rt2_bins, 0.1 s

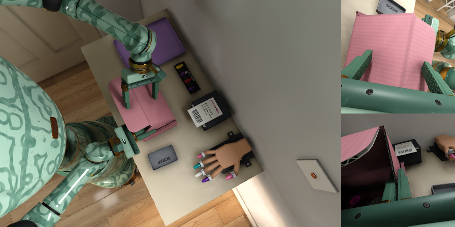R 385 -29 111, 95 25 -17, 25 -97 -1, 2. L 375 66 185, -20 -57 -80, -89 -23 39, 95. Base. Camera 430 -154 897, 4 21 -98, 98 -22 0

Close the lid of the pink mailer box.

0 128 128 128 128 128 128 255 131 129 122 127 126 128 38 128 128 128
